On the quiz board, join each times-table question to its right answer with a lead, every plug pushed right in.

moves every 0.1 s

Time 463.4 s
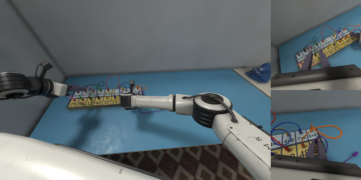C548 R507638358524570567594500467012e556565286 L420602343516575565595505470029e366520247 E514548

R500509498
R500514497497500500500
R500513496
R500514495496500501500
R501515494
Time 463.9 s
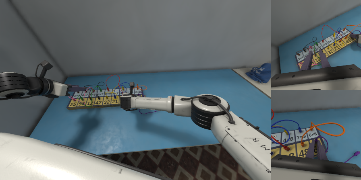C548 R507641358524570567594500467012e555567286 L420602343516574565595505470029e366520247 E514548

R501512494 L500500501
R501513494
hold
hold
R500507497497500501500
R500501499499500500518
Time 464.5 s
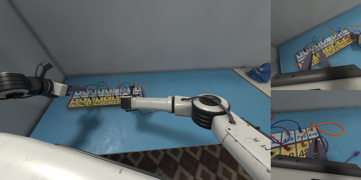C548 R507641358524569568594500467012e555567286 L420602343516575565595505470029e366520247 E514548

R500500500
hold
hold
R500498499 L502501499500499499500
R498489491e506498500 L512502496499497495500
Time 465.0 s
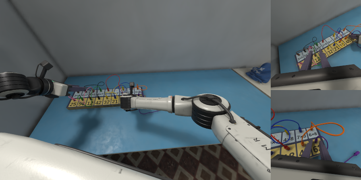C548 R507640357524570568594500467030e555566286 L421603342517574565596504471029e366520246 E514548

R495478481 L525504492497494490500
R494465471500499501500 L539507487493490484500
R496455465499498502500 L551509484491486478500
R502448466498497504500 L556510484490485476500
R510445471497496505500e534474502 L557510485489485476500
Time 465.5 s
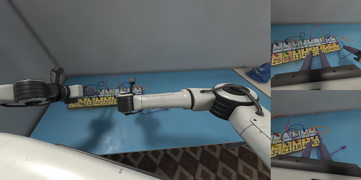C548 R505617341517572567596504471030e566557288 L446607335530575559594466495029e365532256 E514548

R521445479496494507500e547474496 L557511487487485477500
R530447488495493509500e559475488 L558511489486485477500
R538451498494492510500 L559511490485485477500
R544456506494490511500 L559512491484485478500
R548462514494490512500 L558512493483484478500
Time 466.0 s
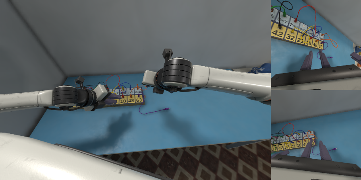C548 R525590338492579561597520486030e598544279 L478613329547574549567435534029e373555276 E514548

R550467519494490513500 L559512494482484479500
R550471524495490512500 L559513497481485479500
R550475526495491512500 L559514499480486480500e538541521
R549479528495491511500 L559514500480486480500e541538517
R548483528495491510500 L559514502479486481500e543537511
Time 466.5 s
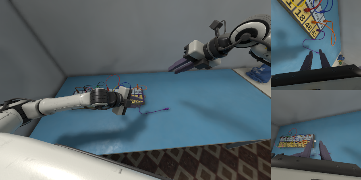C548 R552576352464580548591541499030e618542261 L511621328562569537526438574029e393579290 E514548

R538488523497493509500 L558516504477486482500e545536506
R527493517498495506500 L557517506477486483500e546532503
R515497510499497502500 L557518508477487484500
R505498504 L556519510476488484500
R501500501500500500500 L554522511476488485500
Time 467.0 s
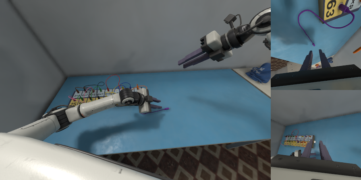C548 R562573358455578543587548504030e617543262 L543631332575562523490476597029e420596292 E514548

L550525512478489487500
L537525510483492491500
L522522508490495494500
L509514505496498497500
hold
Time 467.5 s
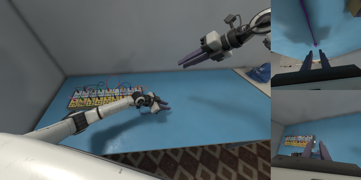C548 R562573358454578543587549504030e617543262 L558642336580558517479501598029e437601290 E514548

L499501502
hold
hold
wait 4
L499500500
hold
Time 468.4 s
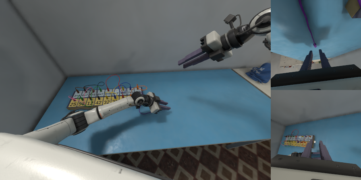C548 R562573358454578543587549504030e617543262 L557642336580557517479500598029e436601290 E514548

hold
hold
L502511501500498500500
L504520501500497500500
L503518500
L500512501
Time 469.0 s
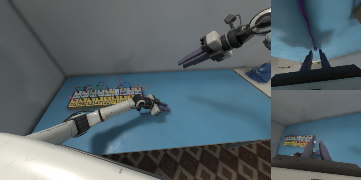C548 R562573358454578543587549504030e617543262 L558648336580557519476500597029e438603289 E514548

L500506500
hold
hold
L500500500500500500471
hold
hold
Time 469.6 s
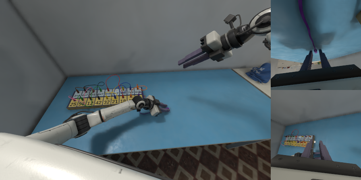C548 R562573358454578543587549504030e617543262 L559649336580557519476500597029e439603288 E514548

hold
hold
hold
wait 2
L496488494501500500500
L491475488503500499500
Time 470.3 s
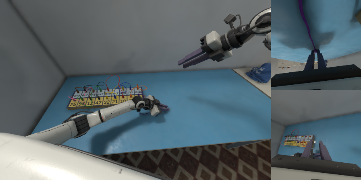C548 R562573358454578543587549504030e617543262 L558647335580557520476499597012e437603288 E514548

L477464488507499499500
L464458490511500499500
L455456495514500500500
L450459499516501502500
L448462503518502504500
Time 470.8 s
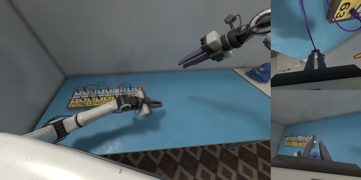C548 R562573358454578543587549504030e617543262 L538625331579552532476478595012e415602282 E514548

L447463507519502506500
L445466510519503509500
L444468512520505511500
L444469515521507514500
L445471518521509518500
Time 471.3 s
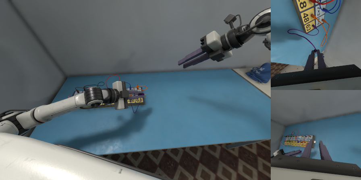C548 R562573358454578543587549504030e617543262 L507606336573551546490441580012e388583281 E514548

L447475521522512521500
L449479523522514523500
L454484523521516525500
L459489524520517526500
L464494524518518526500
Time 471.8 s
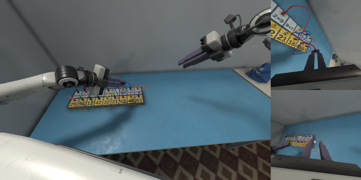C548 R562573358454578543587549504030e617543262 L481596348561561550540421547012e374557278 E514548

L469498524518520526500
L472503525517522528500
L475509526517524529500
L479516526517526530500
L481524526516527530500
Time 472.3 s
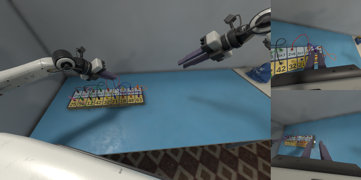C548 R562573358454578543587549504030e617543262 L466600362547574548586449495012e376556283 E514548

L484535526515527530500
L488546524514525528500
L492555520511520523500e514513513
L495559514508515516500e513515509
L497550508505509509500
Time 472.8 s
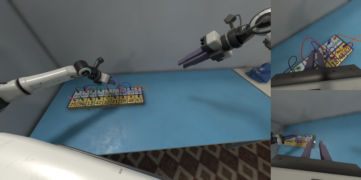C548 R562573358455578543587549504030e617543262 L460625374531582548587496451012e384563290 E514548

L499537502502504504500
L500521500
L500508499
L500502499
hold
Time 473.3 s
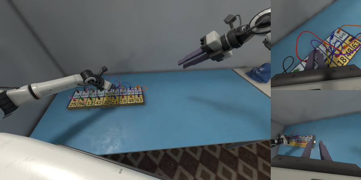C548 R562573358454578543587549504030e617543262 L460636374530582549585500448012e386567290 E514548

hold
hold
L500502500
L500505500
L500506500
L500505500
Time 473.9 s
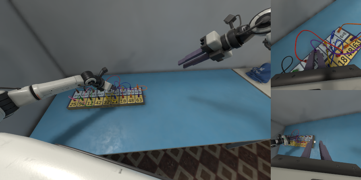C548 R562573358454578543587549504030e617543262 L460638374530582549585500448012e386567290 E514548

L500506500
L500506499
L500506499
hold
hold
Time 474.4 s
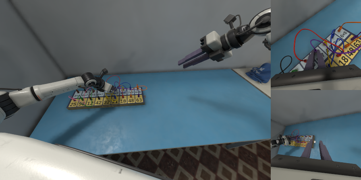C548 R562573358454578543587549504030e617543262 L460640374530582549585500448012e386568290 E514548

hold
L499507498499500501500
L498511496498500501500
L498514495
L497516494497499502500
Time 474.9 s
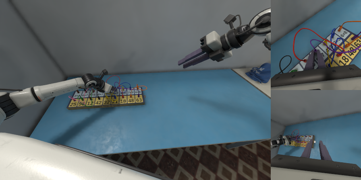C548 R562573358454578543587549504030e617543262 L460641375530581550585500448012e386569290 E514548

L497517493
L496516493495500502500
L496514492
L496515492
hold
hold
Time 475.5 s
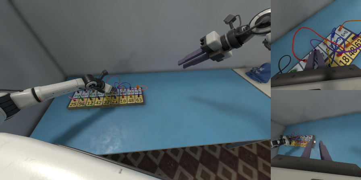C548 R562573358454578543587549504030e617543262 L459641375530581550586500448012e386569290 E514548

L498507496497500501500
L500501499499500501518
L500499500500500500500
hold
L500499500
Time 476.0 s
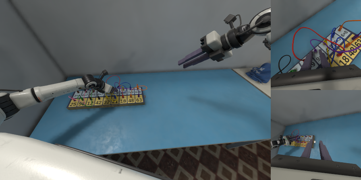C548 R562573358454578543587549504030e617543262 L460641374530581551586500448030e386569290 E514548

hold
hold
L500498499
L497488494
L492474488
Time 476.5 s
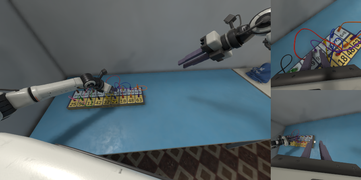C548 R562573358454578543587549504030e617543262 L459637372530581550586500448030e385568289 E514548

L487458481499499499500
L485447476497498497500
L484442475495497495500
L483441475494496493500
L483441476492495491500
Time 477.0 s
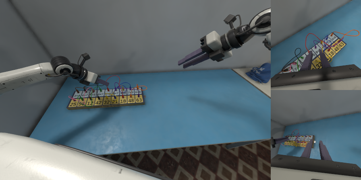C548 R562573358454578543587549504030e617543262 L450607360534581547588489454030e373552278 E514548

L483441477489493489500
L483440478486492486500
R500500500500500500540 L483440480483490484540
R500500500500500500540 L483440482479487482540
R500500500500500500540 L484442484475486480540
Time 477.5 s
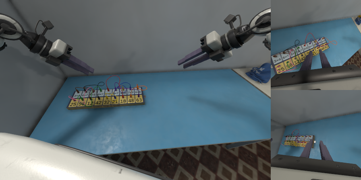C548 R562573358454578543587549504044e617543262 L440575348550581530587454482030e367541268 E514548

R500500500500501500540 L488454489476488483540
R500500500500501500540 L492468494481491487540
R500501501500500500540 L496483497488494493540
R500500500500499500534 L498494499495498497540
R500500500 L500499500498500499536
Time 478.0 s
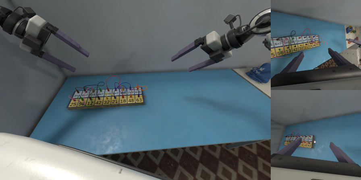C548 R562573358454578543587549504128e617543262 L437563346560578517578438505121e369542271 E514548

hold
hold
hold
hold
hold
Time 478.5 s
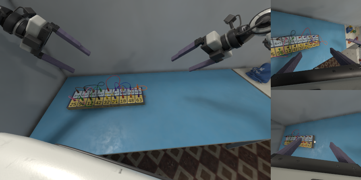C548 R562573358454578543587549504128e617543262 L437563346560578517578438505128e369542272 E514548

hold
hold
hold
hold
hold
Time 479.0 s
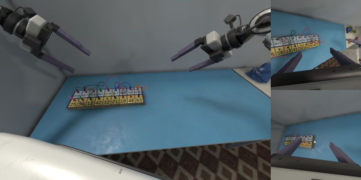C548 R562573358454578543587549504128e617543262 L437563346560578517578438505128e369542272 E514548

done
